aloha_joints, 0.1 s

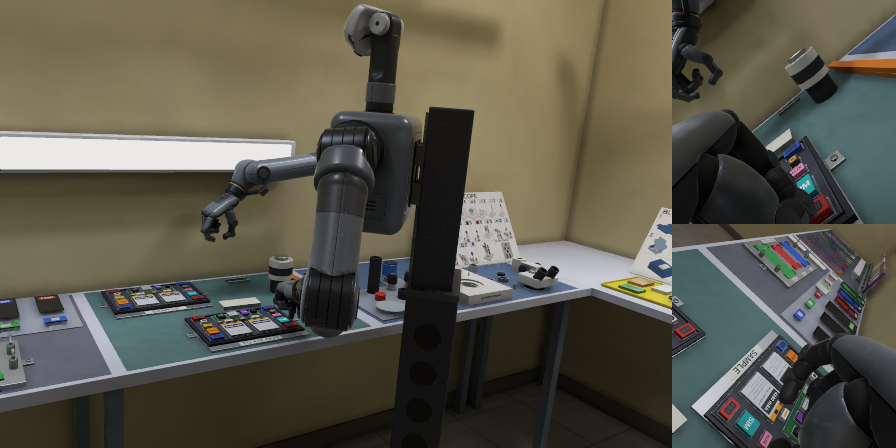R joints 26 75 -42 121 77 -45 -9, 515 -210 172, 0 0 -100, 59 81 0, 16, tips 17 24 107, 26 69 109, 6 44 74, -13 40 67. L joints -8 46 -77 118 -59 -30 75, 238 -45 49, 26 -29 -92, -62 68 -39, 0, tips 33 -41 82, 24 -51 125, 6 -44 77, -13 -40 67. Torso joints 699. Base. Camera -150 1271 588, 21 -96 -21, -97 -23 8
[-0.134, 0.808, -1.348, 2.062, -1.037, -0.521, 1.302, 0.00, 0.033, -0.041, 0.082, 0.024, -0.051, 0.125, 0.006, -0.044, 0.077, -0.013, -0.040, 0.067, 0.452, 1.317, -0.729, 2.105, 1.343, -0.790, -0.160, 0.17, 0.017, 0.024, 0.107, 0.026, 0.069, 0.109, 0.006, 0.044, 0.074, -0.013, 0.040, 0.067, 0.699, 0.000, 0.000, 0.000]

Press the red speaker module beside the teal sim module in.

[-0.134, 0.808, -1.348, 2.062, -1.037, -0.521, 1.302, 0.13, 0.059, -0.077, 0.086, 0.032, -0.126, 0.112, 0.006, -0.098, 0.126, -0.014, -0.063, 0.112, 0.452, 1.317, -0.730, 2.105, 1.343, -0.790, -0.160, 0.17, 0.017, 0.023, 0.107, 0.027, 0.069, 0.109, 0.006, 0.043, 0.074, -0.013, 0.040, 0.067, 0.700, 0.000, 0.000, 0.000]
